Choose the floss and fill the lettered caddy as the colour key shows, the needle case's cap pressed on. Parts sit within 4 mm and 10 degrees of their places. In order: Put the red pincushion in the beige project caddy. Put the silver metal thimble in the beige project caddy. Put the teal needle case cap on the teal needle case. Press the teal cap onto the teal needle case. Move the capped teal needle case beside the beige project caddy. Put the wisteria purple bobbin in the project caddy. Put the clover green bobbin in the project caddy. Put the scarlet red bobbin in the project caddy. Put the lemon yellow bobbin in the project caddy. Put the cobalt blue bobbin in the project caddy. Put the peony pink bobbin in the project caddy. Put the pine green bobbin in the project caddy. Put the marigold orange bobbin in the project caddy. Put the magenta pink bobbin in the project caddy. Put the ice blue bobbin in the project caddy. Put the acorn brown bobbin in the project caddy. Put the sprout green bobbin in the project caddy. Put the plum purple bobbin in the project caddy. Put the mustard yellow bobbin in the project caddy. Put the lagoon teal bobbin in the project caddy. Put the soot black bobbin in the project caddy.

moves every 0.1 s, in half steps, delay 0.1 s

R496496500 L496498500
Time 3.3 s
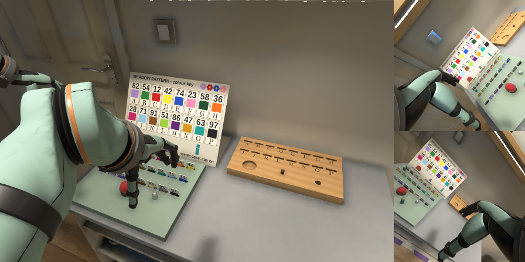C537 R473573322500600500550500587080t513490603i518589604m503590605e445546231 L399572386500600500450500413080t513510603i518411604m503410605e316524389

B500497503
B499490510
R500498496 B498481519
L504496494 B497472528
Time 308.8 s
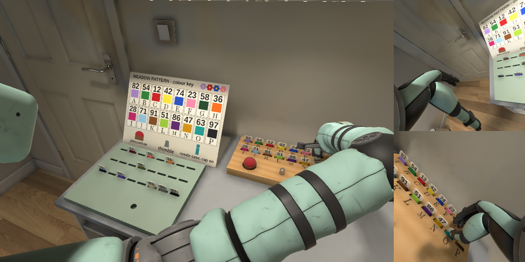C537 R584636398503600508537491592013t512526604i520552605m505552605e556560311 L382571363499600500536500407080t513510603i518411604m503410605e325527304

R401492487
R395494486498502502500
R395496484
R395498484498500502500e502502496
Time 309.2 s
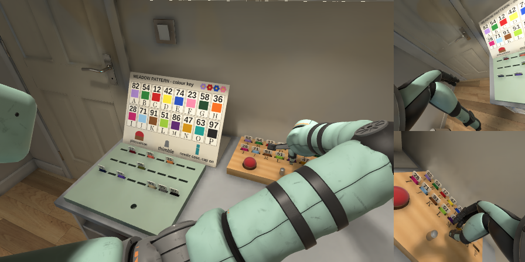C537 R562635395503600507538493592013t513526604i520552605m506552605e553553308 L382571363499600500536500407080t513510603i518411604m503410605e325527305

R395498484498500502500e506512502
R395496484498500502500
R397496483496502504500
R397498483
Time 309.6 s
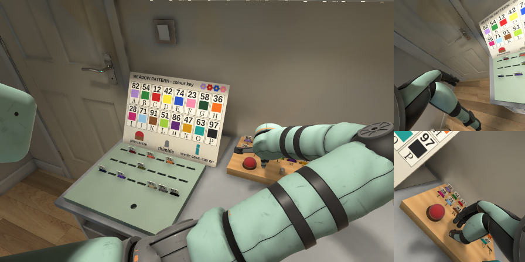C537 R540635392502600505538494592013t513526604i520552605m506552605e554554308 L382571363499600500536500407080t513510603i518411604m503410605e325527305

R395498482
R395498482498500502500
R397496481496500502500
R397496479
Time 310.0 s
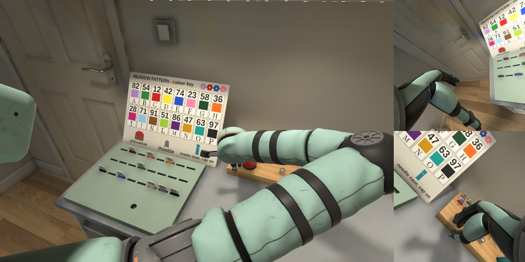C537 R517635389501600503540496592013t513526604i520552605m506552605e555562314 L382571363499600500536500407080t513510603i518411604m503410605e325527305

R397498479498502500500
R399498479498502500500
R399498477498500500500e462566582
R400498475498500502500
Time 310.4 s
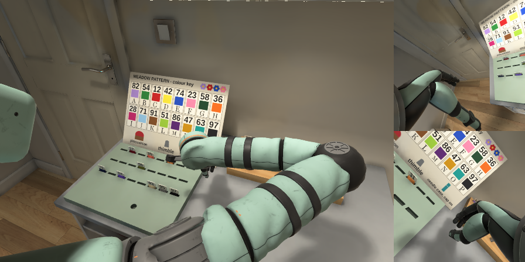C537 R494635385500600502540498591013t513526604i520552605m506552605e553578328 L382571363499600500536500407080t513510603i518411604m503410605e325527305

R406500473
R418504474498500500500
R435510477
R451516482
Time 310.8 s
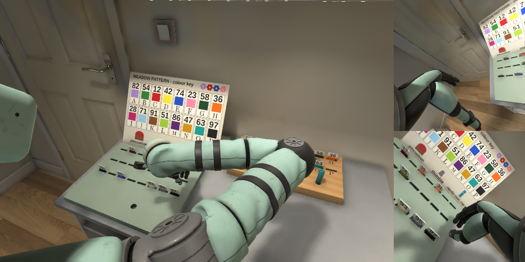C537 R475636380500600500540500591013t513526604i520552605m506552605e541588345 L382571363499600500536500407080t513510603i518411604m503410605e325527305

R471518488
R486516493
R496508496
hold
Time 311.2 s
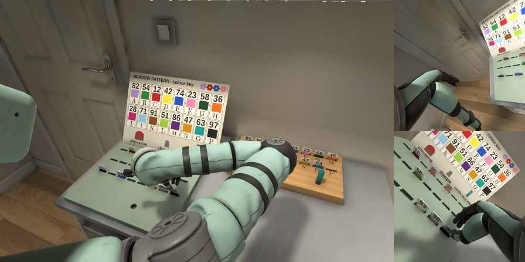C537 R470641378500600500540500591013t513526604i520552605m506552605e534592351 L382571363500600500536500407080t513510603i518411604m503410605e325527304

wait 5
R500498498
hold
hold
R500508496
R498518496t500502500i500498500m500497500
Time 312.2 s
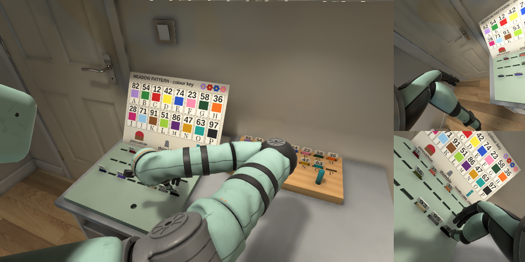C537 R470641378500600500540500591013t513526604i520552605m506552605e535593351 L382571363500600500536500407080t513510603i518411604m503410605e325527305

R498518498t500504500i500496500m500495500
R500512500t500504500m500495500
R500506498t500504500i500496500m500495500
R500502498t500504500i500496500m500495500
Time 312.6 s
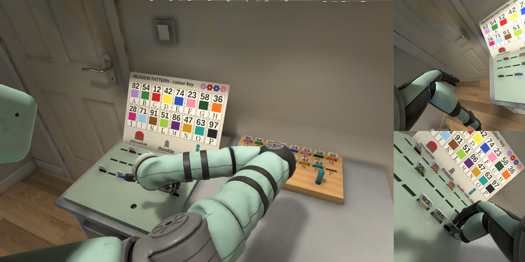C537 R470645378500600500540500591006t513530604i520549605m506548605e534596351 L382571363500600500536500407080t513510603i518411604m503410605e325527305

Rt500504500i500496500m500495500
Rt500504500i500495500
Rt500501500i500498500m500499499
R498496496t500507498i499498499m499496498
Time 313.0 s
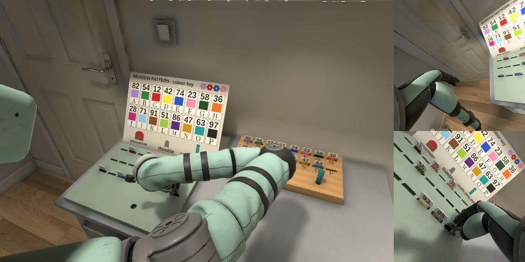C537 R470645378500600500540500591000t513532605i520544606m506544606e534596350 L382571363500600500536500407080t513510603i518411604m503410605e325527305

R498484496t501514494i498495497m499493496
R500468498t502518492i498493496m499491495
R500448498
R502434500i499492497m499490495
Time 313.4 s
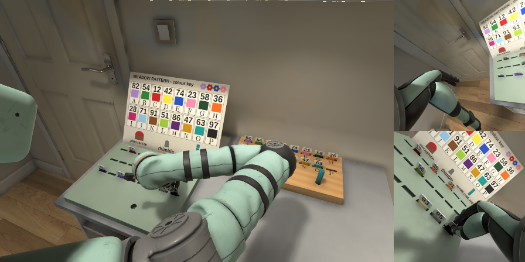C537 R470643378500600500540500591000t513535604i519544605m506543605e534593351 L382571363500600500536500407080t513510603i518411604m503410605e325527305

R520426505
R543428511t501516493e536456467
R571444515
R595462521
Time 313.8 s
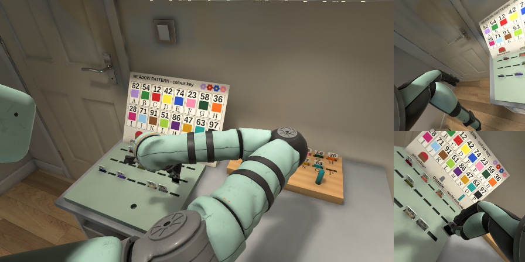C537 R476626380500600500540500591000t514534604i520544605m507542605e543581343 L382571363500600500536500407080t513510603i518411604m503410605e325527305

R607478522500502500500
R609486520
R609492518
R607494516
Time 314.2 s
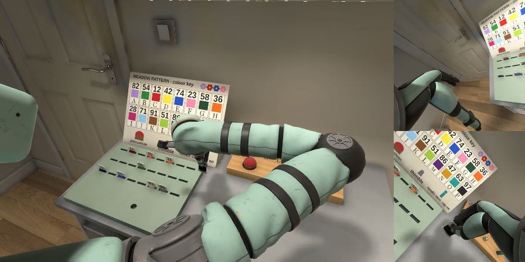C537 R497623384499600500541500591000t514534604i520544605m507542605e553571327 L382571363500600500536500407080t513510603i518411604m503410605e325527305

R607494514
R607496514
R607496512
R609496512
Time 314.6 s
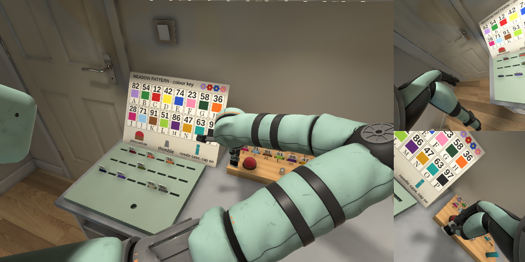C537 R524623388500600500541500591000t514535604i520544605m507542605e553550307 L382571363500600500536500407080t513510603i518411604m503410605e325527305

R610496510
R608496510
R608496510
R608496508
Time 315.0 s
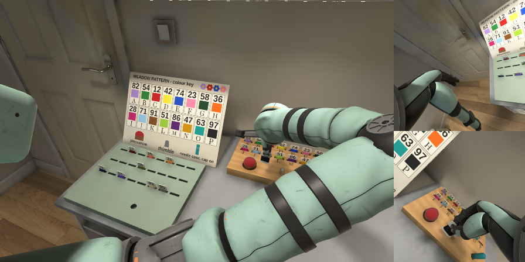C537 R548622391499600500541501591000t514535604i520544605m507542605e551546303 L382571363500600500536500407080t513510603i518411604m503410605e325527305

R608496508500500498500
R608496508
R608498508
R608500506
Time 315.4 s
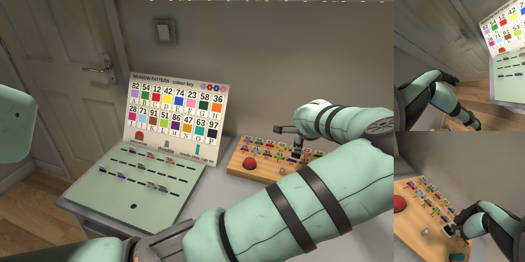C537 R573622393499600500541501591000t514535604i520544605m507542605e553550304 L382571363500600500536500407080t513510603i518411604m503410605e325527305

R602506505
R590512504
R570522503
R550528504
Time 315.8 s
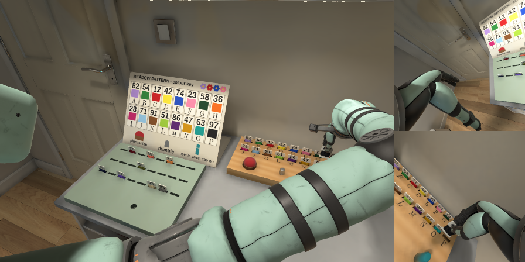C537 R594625394499600500541500591000t514535604i520544605m507542605e556559310 L382571363500600500536500407080t513510603i518411604m503410605e324527305

R526526502
R508522499
R500512496
hold
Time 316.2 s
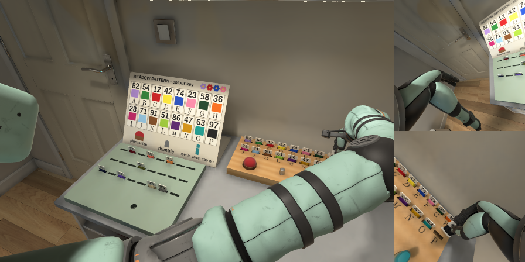C537 R600631395500600500541500591000t514535604i520544605m507542605e556563313 L382571363500600500536500407080t513510603i518411604m503410605e324527304

hold
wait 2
R496496498
Rt502517493m497490494
R496496498
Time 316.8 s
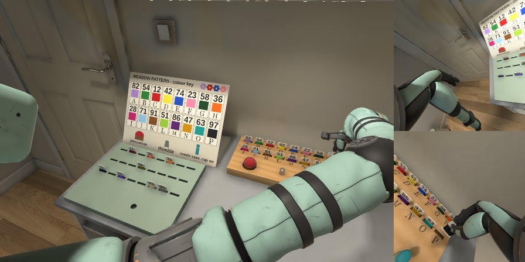C537 R600631395500600500541500591000t514535604i520544605m507542605e556563313 L382571363499600500536500407080t513510603i518411604m503410605e324527305

hold
hold
hold
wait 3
R498504498506494496500
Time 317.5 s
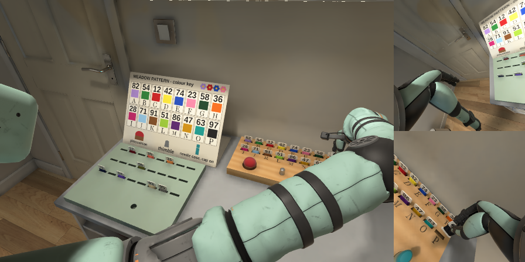C537 R600631395500600500541500591000t514535604i521544605m506542605e556563313 L382571363499600500536500407080t513510603i518411604m503410605e324527305

R496514496513488493500
R496520494515486493500
R498522494512488495500
R500520494506494496500
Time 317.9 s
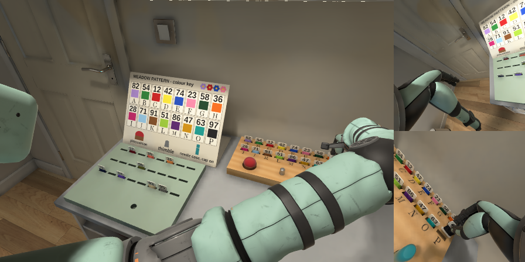C537 R600636394504599509532490594000t514535604i521544605m506542605e556563312 L382571363500600500536500407080t513510603i518411604m503410605e324527304

R500518496502498498500
R498514498
R498512498
R498510498
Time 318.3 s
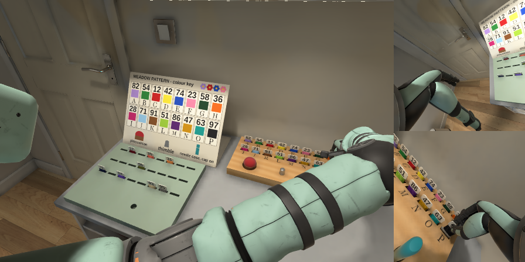C537 R600640394505599510531489594000t514535604i521544605m506542605e557564313 L382571363499600500536500407080t513510603i518411604m503410605e324527305

R498508496
R498506496
R498506498
hold
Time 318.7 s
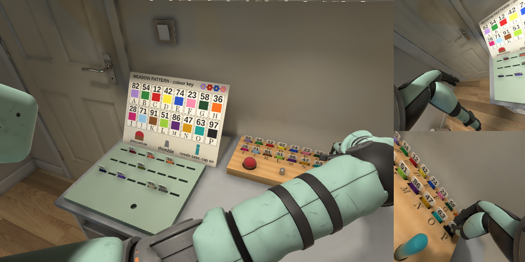C537 R600642394505599510532489594000t514535604i521544605m506542605e557566313 L382571363499600500536500407080t513510603i518411604m503410605e324527305

hold
hold
hold
hold
R500494496
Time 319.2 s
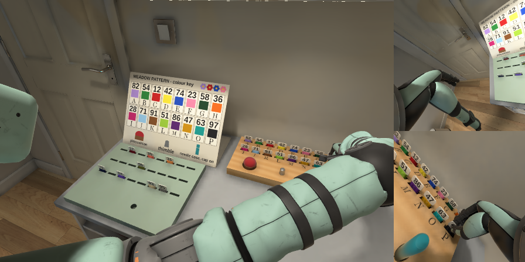C537 R600643394505599510532489594000t514535604i521544605m506542605e557566314 L382571363499600500536500407080t513510603i518411604m503410605e324527305

hold
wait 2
Rt500509497i499496499m499495498
R500498498t499500500i500499500m500499500
Rt500499500i500501500m500501500
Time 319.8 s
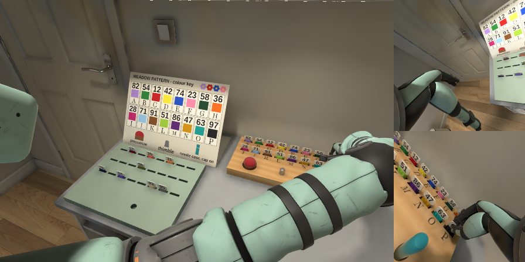C537 R600642394505599510532489594000t514534604i521544605m506542605e557566314 L382571363499600500536500407080t513510603i518411604m503410605e324527305

Rt500499500i500502500m500502500
R498494496t500499499i500503499m500502499
R498490496t500498499i500503499m500503499
R498482498t500493500i500506500m500508500
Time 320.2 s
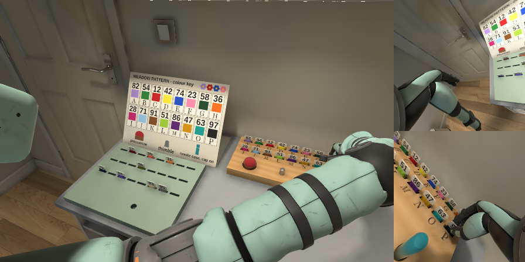C537 R600643394505599510531489594001t514532604i521546605m506545605e557566314 L382571363499600500536500407080t513510603i518411604m503410605e324527305

R498472498500502500500
R498456498498504502500t499496501
R498440496498506502500t499498500i499503500m499503500
R497424492496510502500t499493500i499508500m499507500
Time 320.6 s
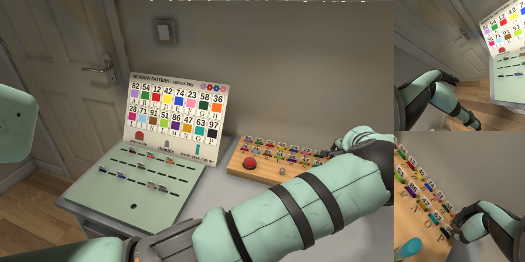C537 R600635394504600509534490594013t513526604i521552605m506552605e556562311 L382571363499600500536500407080t513510603i518411604m503410605e324527304

R495410488494512504500t500488500i500513500m499512500
R492404477494514506500t500486500i500514500m500514500
R486404467494514506500
R479422454494514504500e485454459
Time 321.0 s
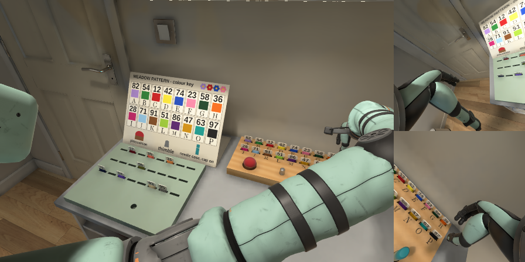C537 R599619392503600505542494591034t513516605i520563605m505563605e555554307 L382571363499600500536500407080t513510603i518411604m503410605e324527305

R476442446494512504500
R478464448496508504500
R481480455498504504500
R486490465498502502500
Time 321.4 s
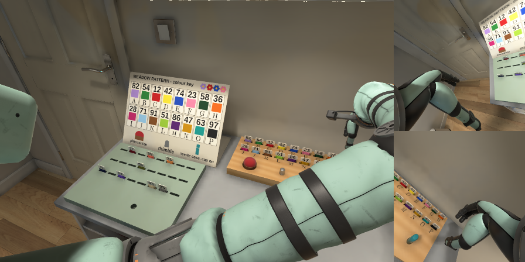C537 R594607381501600501549498587045t513511604i520568605m506568605e550544297 L382571363499600500536500407080t513510603i518411604m503410605e325527305

R490494477498502502500
R493496487
hold
hold
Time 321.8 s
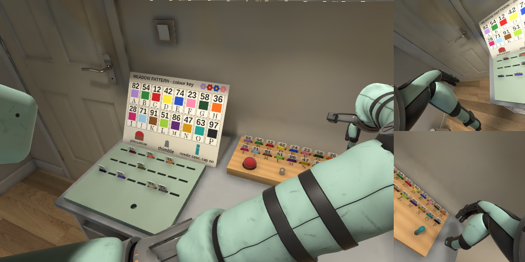C537 R592606376500600500551500586045t513511604i520568605m506568605e548541293 L382571363499600500536500407080t513510603i518411604m503410605e325527305

hold
hold
hold
hold
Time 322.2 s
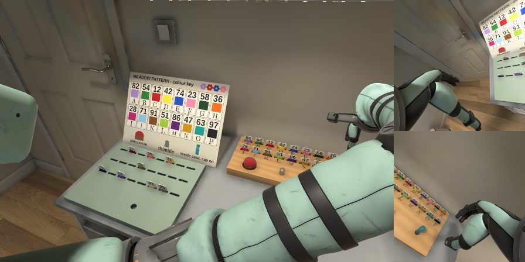C537 R592606376500600500551500586045t513511604i520568605m506568605e548541293 L382571363499600500536500407080t513510603i518411604m503410605e325527305

hold
hold
hold
hold
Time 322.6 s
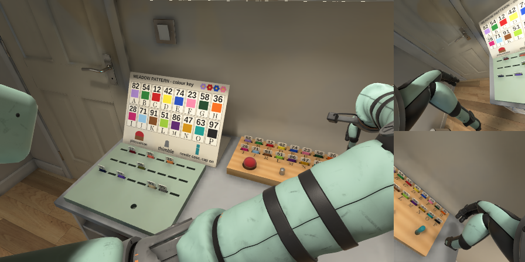C537 R592606376500600500551500586045t513511604i520568605m506568605e548541293 L382571363499600500536500407080t513510603i518411604m503410605e325527305

done
